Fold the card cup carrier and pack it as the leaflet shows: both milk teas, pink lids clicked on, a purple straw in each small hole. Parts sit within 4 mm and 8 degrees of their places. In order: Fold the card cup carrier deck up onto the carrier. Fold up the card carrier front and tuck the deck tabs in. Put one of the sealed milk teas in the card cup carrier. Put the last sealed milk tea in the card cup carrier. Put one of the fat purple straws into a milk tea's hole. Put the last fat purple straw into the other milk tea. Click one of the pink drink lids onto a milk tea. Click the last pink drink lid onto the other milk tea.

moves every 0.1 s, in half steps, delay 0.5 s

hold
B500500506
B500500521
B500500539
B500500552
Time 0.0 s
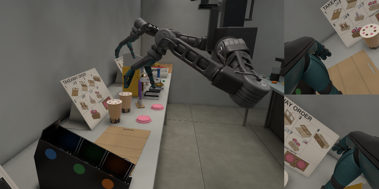C517 R474535569500600500401500517096t515488623i521606624m504606625r487607622e557505634 L499555453500600500598500481096t515512623i521394624m504394625r487393622e593547408

B500500553
B500500543
B500500524
hold
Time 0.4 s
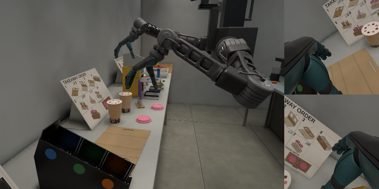C517 R473535563500600500401500514096t515488623i521606624m504606625r487607622e555505632 L503555449500600500599500485096t515512623i521394624m504394625r487393622e596547407

hold
hold
hold
hold
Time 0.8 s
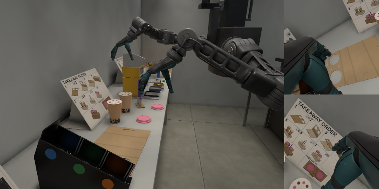C517 R472535541500600500400500500096t515488623i521606624m504606625r487607622e543505620 L517555432500600500600500498096t515512623i521394624m504394625r487393622e615547404

hold
hold
R500506500e500506500 L500506500e500506500
R500520500e500520500 L500520500e500522500
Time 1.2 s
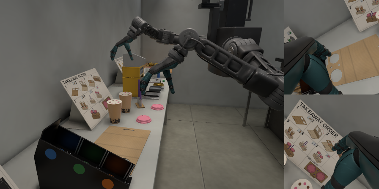C517 R472535541500600500400500500096t515488623i521606624m504606625r487607622e542505619 L517555432500600500600500498096t515512623i521394624m504394625r487393622e617547404

R500536500e500536500 L500536500e500536500
R500542500e500542500 L502542501e500542500
R500534500e500536500 L500534500e500534500
R500518500e500520500 L500518500e500520500
hold
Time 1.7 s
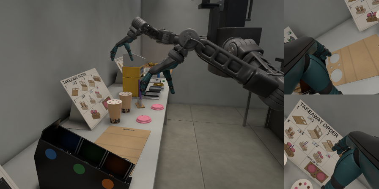C517 R472536541500600500400500500096t515488623i521606624m504606625r487607622e542505619 L517556432500600500600500499096t515512623i521394624m504394625r487393622e617547404

hold
L500502500
hold
hold
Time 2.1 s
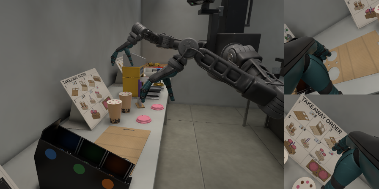C517 R472544541500600500400500500096t515488623i521606624m504606625r487607622e542513619 L517563432500600500600500499096t515512623i521394624m504394625r487393622e617555404

Rt511507502i500505498m500502500
Rt543532499i502515493m500510498r499506498
Rt559563483i504530481m500524494r498514495
Rt546586463i505529479m500538482r496528485
Rt503588452i504525478m500535480r496530480
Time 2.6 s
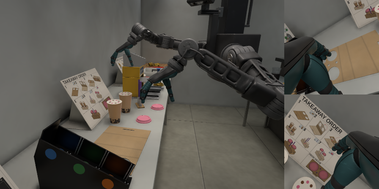C517 R472544541500600500400500500096t515488623i521606624m504606625r487607622e542513619 L517564432500600500600500499096t515512623i521394624m504394625r487393622e617556404

Rt484557466m501518488
Ri501506493m501507493r498511489
Rt488508497m500504496r499505495
Rt495503499i500500499m500504496
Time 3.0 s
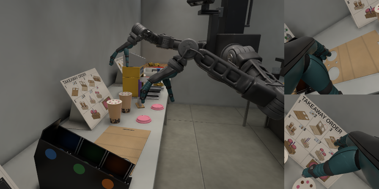C517 R472544541500600500400500500081t567529618i524627613m504623622r486616618e542513619 L517564432500600500600500499096t515512623i521394624m504394625r487393622e617556404

Rt497502500i500500499r500501499 Li499500500m500504500
Rt498501500i500500499 Li498500500m500524497r500516501
Li496500500m501551480r500543492
Rt501500499i501504495 Li495500500m502555456r502563465
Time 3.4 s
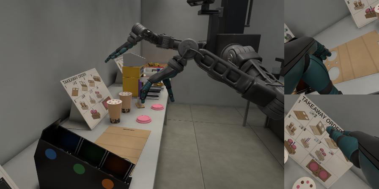C517 R472544541500600500400500500031t561601576i526643598m505650605r482643599e542513619 L517564432500600500600500499096t515512623i521394624m504394625r487393622e617556404

Lm502536456r503549448
Rt499501499 Lm501513472r503524457
hold
Ri500503496 Lm500501495r500501493
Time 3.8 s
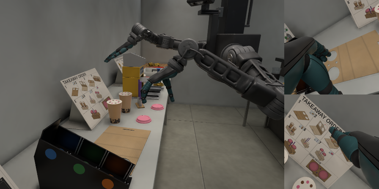C517 R472544541500600500400500500028t557603576i526639603m504653602r482645598e542513619 L517564432500600500600500499095t515512623i520394624m504409624r487402622e617556404

Rt499500501i499500500m500496504r501497503 Lr500499495
Rt499498504i497486512m500487512r503486513
Ri496489510m499485514r504486513 Lr500499498
Ri497486511m499484512r503485512
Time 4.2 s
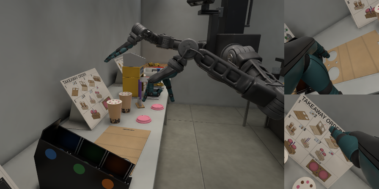C517 R472544541500600500400500500028t557603575i527640601m504653602r482645597e542513619 L517564432500600500600500499071t515512623i515396624m506456579r490461572e617556404

Ri498484509m499483511r502484510
Ri499484509m500484509r501483509
Ri499484507m500485507r501483508
Ri499490504m500490504r501487505
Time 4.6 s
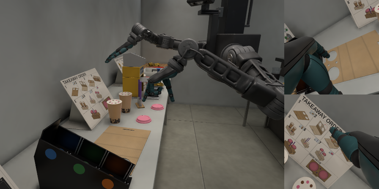C517 R472544541500600500400500500021t555603577i525632609m504645610r484637605e542513619 L517564432500600500600500499071t515512623i515396624m506456575r490460566e617556404

Rm500493502r501491502
Rm500494501r500494501
Rm500495500r500496500
Rm500495500
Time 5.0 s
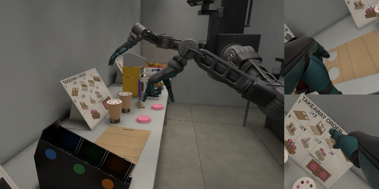C517 R472544541500600500400500500001t555602578i522611622m504625624r487617618e542513619 L517564432500600500600500499071t515512623i515396624m506456575r490460566e617556404

Rm500495500
R501500498m500495500 Lt500497501i500503501
R511506490499498502500m500495499 L491508491500502500500t500488501i500512501
R527512480498494504500m500495499 L479518479500506500500t500489501
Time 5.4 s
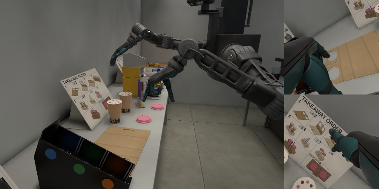C517 R472544541500600500400500500000t555602578i521603625m504615627r487605622e542513619 L517564432500600500600500499071t515512623i515396624m506456575r490460566e617556404

R548520465497488505500m500495499 L462532462500510500500t500488500i500511497
R565526451495484506500 L449542449500514500500t500491496i500510489
R580532438494480508500 L434556433500518500500t500489490i501512482
R591538430494478508500 L423564424501520503500t501488483i501510485
R597540426494478508500 L421576419501520503500t501491486i501510492e450492503
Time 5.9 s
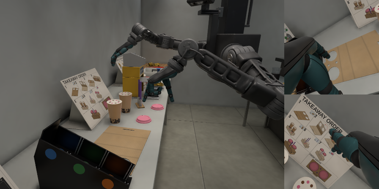C517 R472544540500600500400500499000t555602578i521602625m504607626r487603622e542514619 L516564431500600500600500498065t515509624i515401626m506456575r490460566e617556404

R599540425493478510500 L428588424499518502500t501489491i501509498e438530519
R599544425493476510500 L447606448499514502500t500489497i500505500e450552527
R599550427493476510500 L469620477t500495500i500501500e475552526
R592560431494478508500 L491616491t500495498i501508497m500500498r500500498
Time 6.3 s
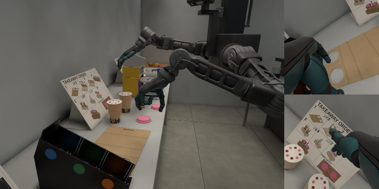C517 R485549531495600496401494489000t555602578i521602625m504603625r487603622e542516622 L507573422501600500599499488041t515493621i516419616m506456575r490460566e614552403

R586574435494480508500 L499600497t500500499i500502500m500500499r499500500
R574588442495482506500 L500572500500500500500m501500500r500500501
R565600451493484506500 L499550502t500497499i500502500m500500501r500500501
R555608459494486504500e501566470 L498524499t501489497i502511496m500500498r500500497
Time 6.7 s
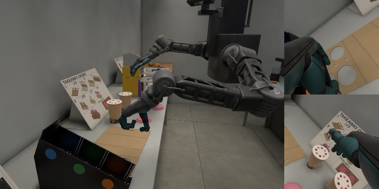C517 R504557516489599491404486474000t555602578i521602625m504603625r487603622e541520619 L492590407500600500597500476022t517480607i517429608m506456575r490460566e603555405

R548614465496488505500 L500510500t501499501i500499501m500500501r500500499
R537604473496492503500 Lm500500501r500500501
R531586477496492503500 Lt500505502i499493502r500500502
R520564485
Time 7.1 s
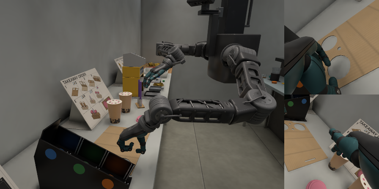C517 R522572503484598485410480461000t555602578i521602625m504603625r487603622e540527611 L491610406500600500597500475017t517476606i517432607m506456573r490460566e602563409

R514544489499496502500 L499500502
R507522494
hold
R500500500
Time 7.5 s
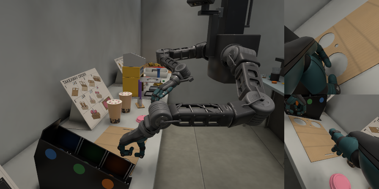C517 R532594495483597480414476454000t555602578i521602625m504602625r487603622e540540605 L491614406500600500597500475012t518473606i518434607m506457574r490460565e602565410

hold
L500502500
L500514500
L499532502
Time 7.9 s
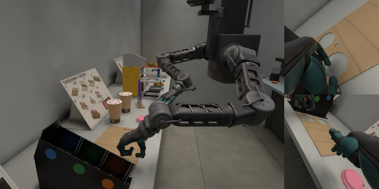C517 R535604493483596479416474452000t555602578i521602625m504602625r487603622e541545602 L491614406500600500597500475015t517475606i517432607m506457574r490460566e602565410

L499546502
L499550502
L499544502
L499532502
L500524500
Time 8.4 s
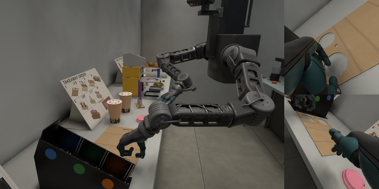C517 R535604492483596479416474452000t555602578i521602625m504602625r487603622e541545602 L491614406500600500597500475015t517475606i517432607m506457574r490460566e602565410

L501520498
L502522501t499501501i499499501
Li499498502
hold
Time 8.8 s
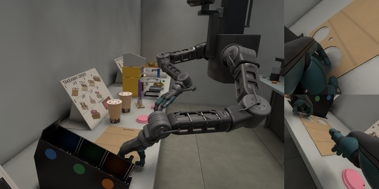C517 R535604493483596479416474452000t555602578i521602625m504602625r487603622e541545602 L491624406500600501597500475015t517475606i517432607m506457574r490460566e601569412

Lt498502503i499497503
L505520503
L504512502i499496503
L502504501t498502503i499495503
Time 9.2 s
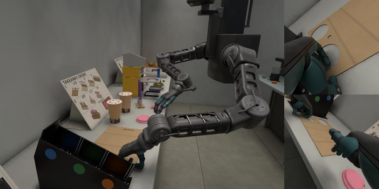C517 R535604492483596479416474452000t555602578i521602625m504602625r487603622e541545602 L490625406499600500597501475014t518474605i518433606m506457574r490460566e601570413

L505502503t498502503i499495503
L510506502
L510512502i499497502
L507518503
L507520503
Lt500501500
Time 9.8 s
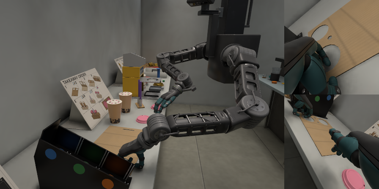C517 R535604493483596479416474452000t555602578i521602625m504602625r487603622e541545602 L490625406500600500597500475016t517475607i517432608m506457574r490460566e601569413

Lt501501500i500499501
hold
Lt501497500i500503501
Lt501495500i500505500
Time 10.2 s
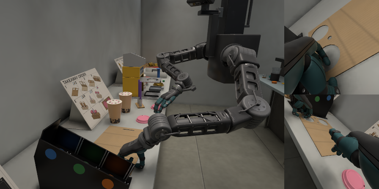C517 R535603492483596479416474452000t555602578i521602625m504602625r487603622e541545602 L490625406499600500597501475017t516476607i517430608m506457574r490460566e602569413

hold
Li500505500
Li500504501
Li500504501
Lt500503501i500504501
Li500504501
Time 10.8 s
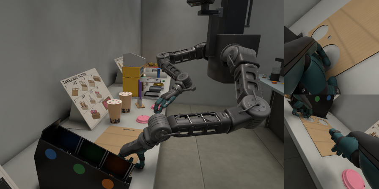C517 R535604492483596479416474452000t555602578i521602625m504602625r487603622e541545602 L491625406499600500597501475014t516474606i517433607m506457574r490460566e602569413

Li500504501
Li500504501
Lt501502501
Li500504501
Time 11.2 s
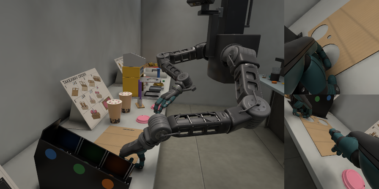C517 R535604492483596479416474452000t555602578i521602625m504602625r487603622e541545602 L491625406499600500597501475010t516472606i518437607m506457574r490460566e602569413

Li500501501
Lt501498500i500501500m500500499
Lt501494499i501504498m500500497r500500497
Lt501491498i501507497
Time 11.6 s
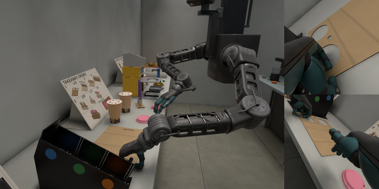C517 R535603492482596479416474452000t555602578i521602625m504602625r487603622e541545602 L490625406499600500597501475010t516474606i518441607m506457574r490460566e602570413

Lm500500497r500500497
Li501509496m500500497r500500497
Lm500500497
Lm500500497r500500497
hold
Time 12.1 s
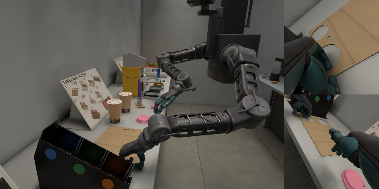C517 R535604492483596479416474452000t555602578i521602625m504602625r487603622e541545602 L491625406499600500597501475008t517472606i519441607m506456573r490460565e602570413

Lm500500497r500499497
hold
hold
Lm500500497r500499498
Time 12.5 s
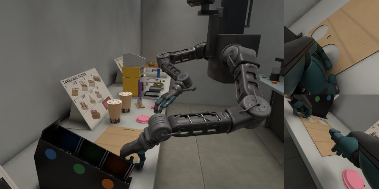C517 R535604492483596479416474452000t555602578i521602625m504602625r487603622e541545602 L491625406499600500597501475007t516470606i518440608m506456569r490460561e602569413

hold
hold
L501510503m500499499r500499499
L499500502
L499492502
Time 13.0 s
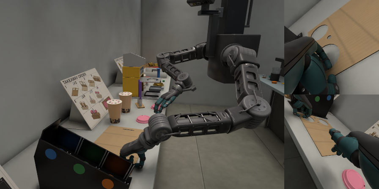C517 R535604492483596479416474452000t555602578i521602625m504602625r487603622e541545602 L491625406499600500597501475007t516470606i518440608m506456566r490459558e602569413

L501484503500502500500i502511494
L505482504500512500500
L508488511500522500500
L501496512500528500500
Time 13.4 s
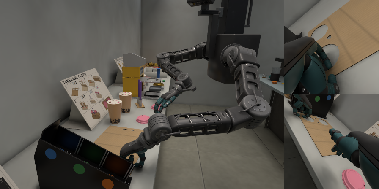C517 R535604492483596479416474452000t555602578i521602625m504602625r487603622e541545602 L491625406500600500597500475007t516470607i518440608m506456563r490457556e602569413

L490500511500530500500
L474502508502530501500
L465500503502530501500
L464504501500528500500
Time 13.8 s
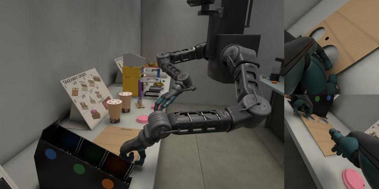C517 R535604492483596479416474452000t555602578i521602625m504602625r487603622e541545602 L492622407500600500595500470007t518470607i518440608m506455563r490457556e602568412

L469510501500524500500
L482516500500516500500
L493518501t498496496
L500514500
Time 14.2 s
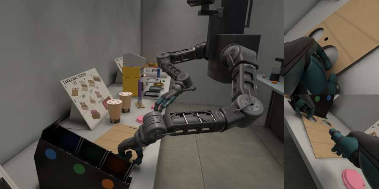C517 R535604493483596479416474452000t555602578i521602625m504602625r487603622e541545602 L489622409500600501587500451007t518470607i518440608m506455563r490457556e596569414

hold
hold
Lt498497497i501508496
Lt499499499i500503499
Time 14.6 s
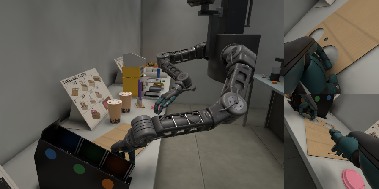C517 R535604493482596479416474452000t555602578i521602625m504602625r487603622e541545602 L483624409500600501579500438007t518470607i518440608m506455563r490457556e584569420

Lt500501500i500499500
Lt500504501i500497500
Lt499506500i499494500
Lt499508502i499490500m500501505r500502504
Lt499508501i499490500m500502507r500503506
Lt499506500i499492500m500502508r500503507
Li500499500m500500506r500501506
Lt499498499i500503499m500499505r500500505
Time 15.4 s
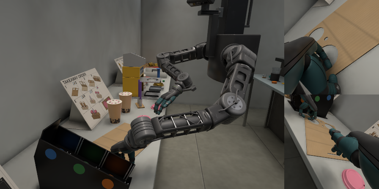C517 R535604493483596479416474452000t555602578i521602625m504602625r487603622e541545602 L483625409500600500579500438009t518471606i518439607m506455563r490457556e584569420

Lt501488497i502511497m500499501r500499501
Lt502479494i503517493m500500497r500499498
L502500501t502478492i503518491m500500497r500500497
L500482500t500506502i499493503m500500502r500500502
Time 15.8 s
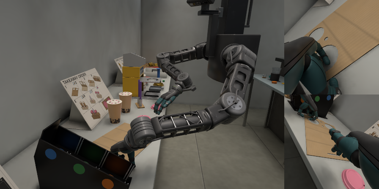C517 R535604493483596479416474452000t555602578i521602625m504602625r487603622e541545602 L483625409500600500579500438020t517478606i517428607m506458570r490460562e584569420

L498466499500496500500t500507503i499492504m500500502
L493454497499480502500t500509503i499491504m500500502
L488458497500460500500t499504501i499496501m500500502
L484472497500446500500i500501500
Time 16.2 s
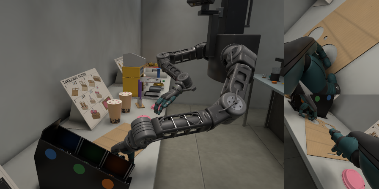C517 R535604493483596479416474452000t555602578i521602625m504602625r487603622e541545602 L483625409500600500579500438007t517469604i518437605m507457571r490459564e584569420

L479486497500438500500t500499499i500502499
L477494498500436500500
L477494498500434500500
L478496496500434500500
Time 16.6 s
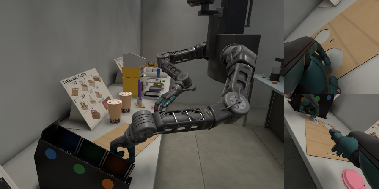C517 R535604492483596479416474452000t555602578i521602625m504602625r487603622e541545602 L482619409500600500584500446018t517476607i517429609m507457573r490460566e586568418

L479496497500434500500
L478496499500436500500
L478496499500436500500
L477494498500434500500
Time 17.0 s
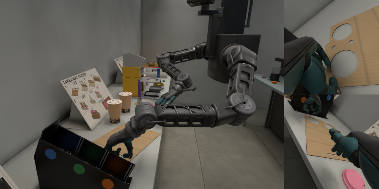C517 R535604493483596479416474452000t555602578i521602625m504602625r487603622e541545602 L478615408500600500599500486017t517475606i517431608m507457575r490460566e590568416

L479496497500434500500
L479496497498436499500
L481498498499438497500
L482496500501448498500
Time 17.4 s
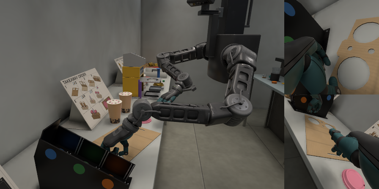C517 R535604492483596479416474452000t555602578i521602625m504602625r487603622e541545602 L474615407500600500595500531017t517475606i517431608m507457575r490460566e588570418

L487498500500462500500
L494498499498480499500
hold
hold
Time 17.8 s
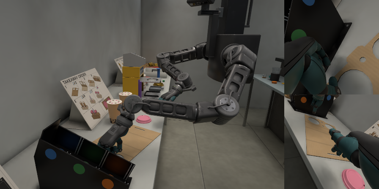C517 R535604493483596479416474452000t555602578i521602625m504602625r487603622e541545602 L469613407500600500572500570017t517475606i517431608m507457575r490460566e580572425

hold
L498518499
L496536498500502500500
L497550501
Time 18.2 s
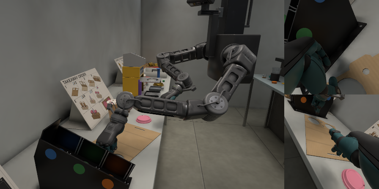C517 R535604493483596479416474452000t555602578i521602625m504602625r487603622e541545602 L467613406500600500554500584017t517475606i517431608m507457575r490460566e572571431

L497548501
L498540499
L498530499
L500522500
L500518500
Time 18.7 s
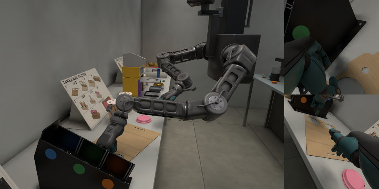C517 R535604492483596479416474452000t555602578i521602625m504602625r487603622e541545602 L467616406500600500554500584017t517475606i517431608m507457575r490460566e572572432

L502518501
hold
Lt501498501
Li499497503
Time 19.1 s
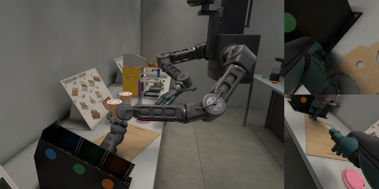C517 R535604493483596479416474452000t555602578i521602625m504602625r487603622e541545602 L466624406500600500555500584017t517475606i517431608m507457575r490460566e571574434

hold
Lt501499502
Lt501500502
Li499496504
Li499495504
Lt501501502
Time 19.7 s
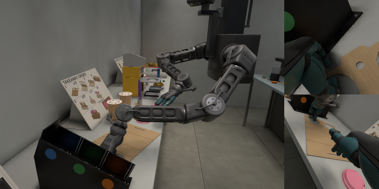C517 R535604492483596479416474452000t555602578i521602625m504602625r487603622e541545602 L466625406499600500554501584015t517474605i517433606m507457575r490460566e571574434

hold
Li499494504
hold
Lt502502502i499493504
hold
hold
Li498492504
hold
hold
Lt502502501i498492504
hold
Lt502503501
Li498491504
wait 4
Lt501501502
Li498491505
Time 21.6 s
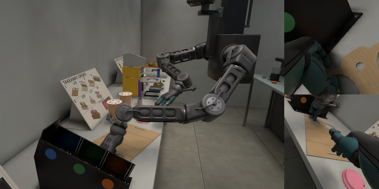C517 R535604492483596479416474452000t555602578i521602625m504602625r487603622e541545602 L465624406499600500555501584017t518476606i517431607m507457575r490460566e571574434

hold
hold
L507520503
hold
Lt500501501
hold
hold
Lt500501500i498492504
hold
hold
Li498493504
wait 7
Lt499500500
hold
hold
hold
hold
hold
Li499494504
hold
hold
hold
hold
hold
L505514503
L505512503t501500500
L504510502
hold
hold
hold
Li499495504
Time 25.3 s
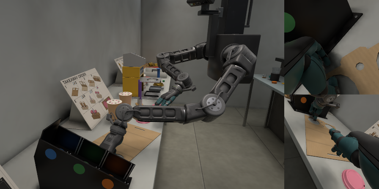C517 R535604492483596479416474452000t555602578i521602625m504602625r487603622e541545602 L465624406499600499555501584017t517475606i517431608m507457575r490460566e571574434

hold
hold
hold
hold
hold
Li499495503
hold
hold
hold
hold
hold
hold
Li499495502
hold
Lt499500500
hold
hold
hold
hold
Li499496503
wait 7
L505506504
L503500508
L505504509
L506508510i499498501e507498494
L506514510i500500501
L507520508i500502500
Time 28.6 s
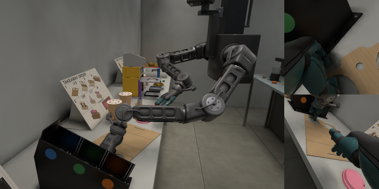C517 R535604492483596479416474452000t555602578i521602625m504602625r487603622e541545602 L465624406499600499555501584016t517475606i517431608m507457575r490460566e571574434

Li500503500
Li500503501
Li500503501
Li500503501
